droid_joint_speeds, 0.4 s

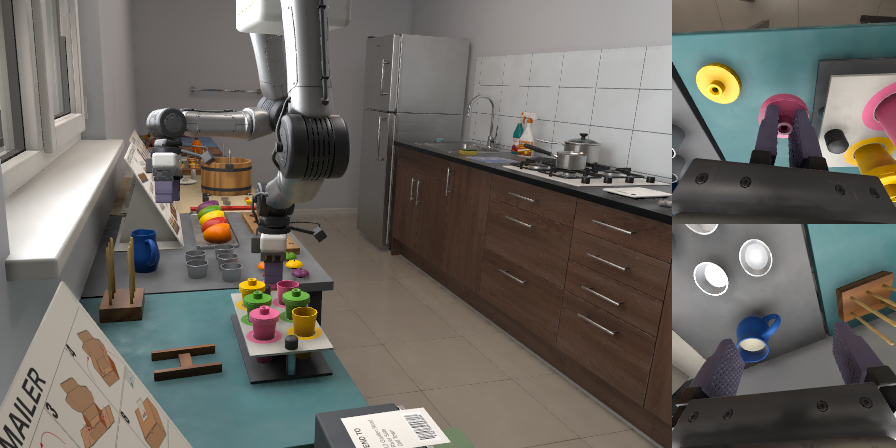R joints -20 18 -19 117 17 -87 35, 244 -183 985, 1 15 -99, 18 97 15, 94. L joints -1 22 -90 92 -1 -70 77, 33 54 851, 0 0 -100, 23 97 0, 15. Torso joints 667. Base. Camera 265 1199 1262, -30 -92 -24, -95 30 4

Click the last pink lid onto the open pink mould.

[0.00, 0.00, 0.00, 0.00, 0.00, 0.00, 0.00, 0.00, -0.06, 0.57, 0.04, 0.74, -0.04, -0.16, 0.20, 0.91, 0.000, 0.000, 0.000, 0.000]
